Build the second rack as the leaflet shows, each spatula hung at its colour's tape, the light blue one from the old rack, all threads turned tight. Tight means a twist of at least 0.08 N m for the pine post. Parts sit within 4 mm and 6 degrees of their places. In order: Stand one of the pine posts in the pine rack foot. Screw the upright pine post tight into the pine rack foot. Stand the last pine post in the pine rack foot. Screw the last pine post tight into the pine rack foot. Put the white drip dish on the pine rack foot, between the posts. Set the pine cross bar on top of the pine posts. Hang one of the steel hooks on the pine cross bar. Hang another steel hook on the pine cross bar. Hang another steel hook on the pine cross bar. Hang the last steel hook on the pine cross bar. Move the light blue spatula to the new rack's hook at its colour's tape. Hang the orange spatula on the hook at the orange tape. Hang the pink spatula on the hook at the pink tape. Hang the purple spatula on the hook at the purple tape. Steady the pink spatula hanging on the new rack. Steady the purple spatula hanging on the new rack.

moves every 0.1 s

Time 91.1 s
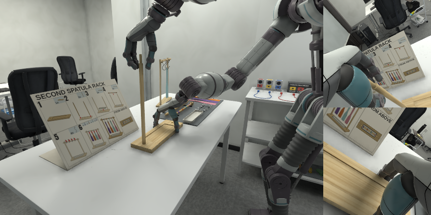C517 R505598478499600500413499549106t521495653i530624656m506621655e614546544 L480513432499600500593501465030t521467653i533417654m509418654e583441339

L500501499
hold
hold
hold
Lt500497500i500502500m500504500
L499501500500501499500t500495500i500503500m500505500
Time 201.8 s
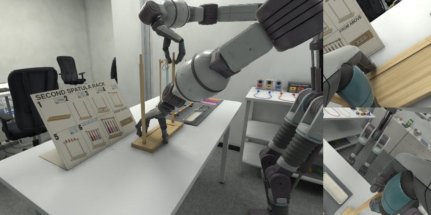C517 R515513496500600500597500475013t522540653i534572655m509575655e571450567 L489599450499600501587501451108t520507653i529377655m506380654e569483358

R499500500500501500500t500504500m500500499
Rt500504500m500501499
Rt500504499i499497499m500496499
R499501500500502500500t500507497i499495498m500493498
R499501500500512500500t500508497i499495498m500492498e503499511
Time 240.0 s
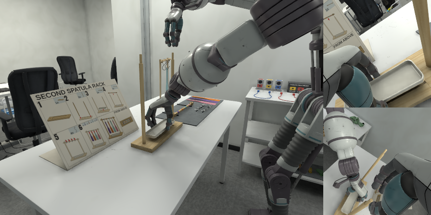C517 R515492496500600500449500414029t521533653i533583654m509583654e597413604 L497590464500600501587500451055t521482653i530407654m505406654e567481360

L499503500499499501500
L499504500499499501500
L499505500
L499504500500499501500
L500504500
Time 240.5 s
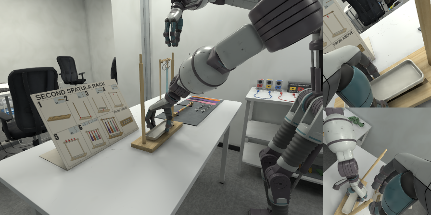C517 R515492496500600500449500414029t521533653i533583654m509583654e597413604 L496593464498600500588501453055t522482653i530407654m505406654e567483361

L500505500
L500504500
L500499500
hold
hold
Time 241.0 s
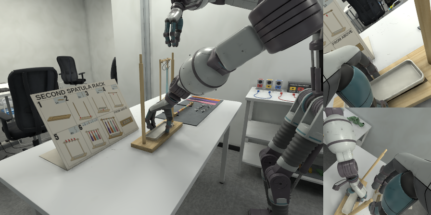C517 R515492496500600500449500414029t521533653i533583654m509583654e597413604 L496594464498600499588501453055t522482653i530407654m505407654e567484361

hold
Lt500482497
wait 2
L500500500
L500501501500500501500
L500502501
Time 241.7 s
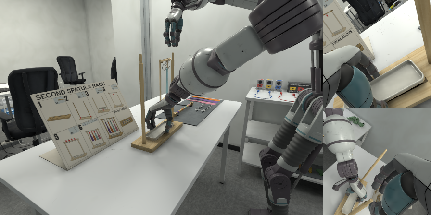C517 R515492496500600500449500414029t521533653i533583654m509583654e597413604 L496594464498600500588502453055t521482653i530407654m505407654e567484361

L500499500500500500500
hold
L499500500
hold
hold
hold
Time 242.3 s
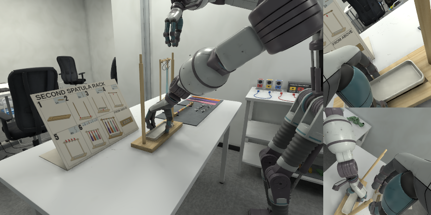C517 R515492496500600500449500414029t521533653i533583654m509583654e597413604 L496594464498600499588502453055t521482653i530407654m505406654e567484361

L500500500500500501500
hold
L500501500500500501500
L500503500
L500500500
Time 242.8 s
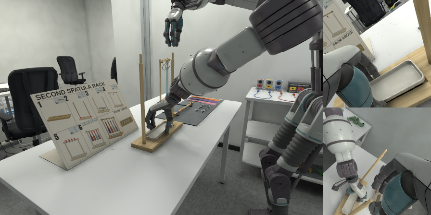C517 R515491496500600500449500414029t521533653i533583654m509583654e597413604 L496594464497600499588503453055t521482653i530407654m505406654e567485361

hold
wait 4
Lt502485499i500508499m501505499
Lt501494500i500503500m500502500
Lt500501500i500499500m499500500
Lm500499500
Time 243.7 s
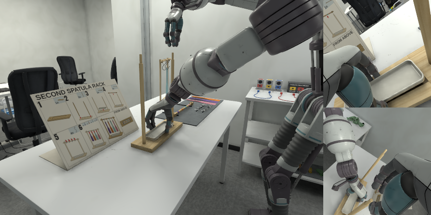C517 R515492496500600500449500414029t521533653i533583654m509583654e597413604 L496594464497600499588503453057t521483653i530406655m505406655e567485361

Lt500501500
Lt500501500i500499500m500499500
Lt500503500i500498500m500498500
Lt500507500i500492500m500493500
Lt500509500i500491500m500492500
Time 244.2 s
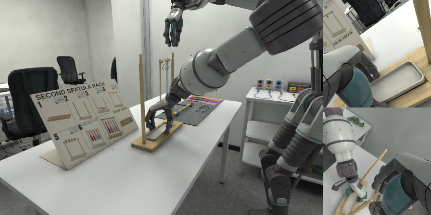C517 R515492496500600500449500414029t521533653i533583654m509583654e597413604 L496594464497600499588503453064t521486653i530402655m506402655e567485361

Li500494500
Lt500505500
Lt501502500
Lt501497500
L500499500t500495500
L500498500
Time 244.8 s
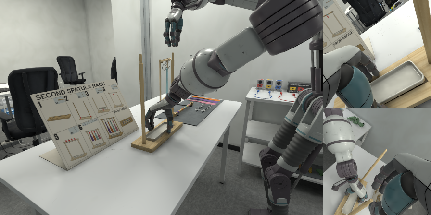C517 R515492496500600500449500414029t521533653i533583654m509583654e597413604 L496594464497600499588503453074t522491653i530396655m505396655e567485361

L500491500
L500483500
L500480500
L500483500
L500490500
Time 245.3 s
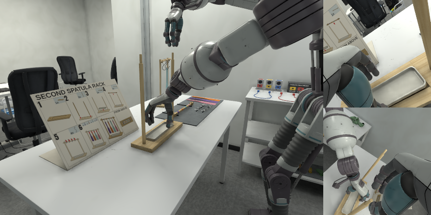C517 R515491496500600500449500414029t521533653i533583654m509583654e597413604 L496586464496600499588503453072t521489653i530396655m505396655e568481359

hold
hold
R500485500 L502487503500498499500t500499500i500501500m500502500
R500468500 L506476508500496499500t500495500i500505500m500505500e497490499
R500454500e508481499 L520476514499491498500t500492500i500508500m500508500e496493503
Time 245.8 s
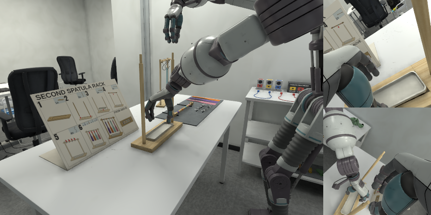C517 R515485496500600500449500414029t521533653i533583654m509583654e598411605 L497580465497600500590502456069t521487653i530398655m505398655e568479358

R501453500e507481497 L537487517498488496500t500490500i500510500m500510500
R501459500e506485498 L546489516499489496500t500489500i500511500m500511500
R500471500e504489498 L550489511499493497500t500490500i500511500m500511500
R499486499 L552490510499496498500t500491500i500511500m500511500
R499495499 L551490514t500491500i500505500m500506500
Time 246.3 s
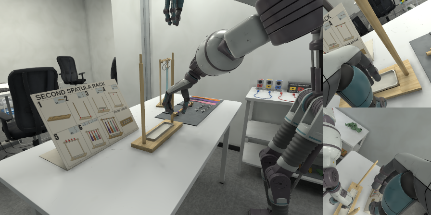C517 R515467496500600500449500414029t521533653i533583654m509583654e601404604 L521573473502600498596497471037t521472653i530415655m505415655e568480358

L548492523t500496500m500501500
L543494532500502499500t500497499i500504499m500503499e488511519
L535497540500504499500t499500500i500502500e482512530
R500500501 L526499546500504499500t500497500i500502500m500502500e479515538
L517502551500505500500t500495499i500502499m500501499e479517544
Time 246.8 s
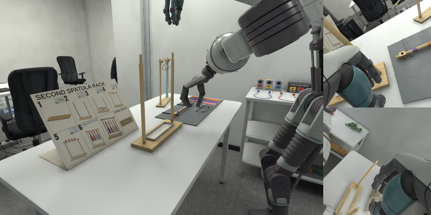C517 R515466496500600500449500414029t521533653i533583654m509583654e601404604 L542570491503600499594497467027t521467653i530419655m506420654e562487369

L510504553500505500500t500499500i500501500m501500500e479517547
L505504554500505500500t500499500e481515549
L501506553501505501500t500495499i500503500m500502500e483513549
L496506554501505501500t500500501i500499500m499500500e485511548
L494507553501505501500i500499500e488510548
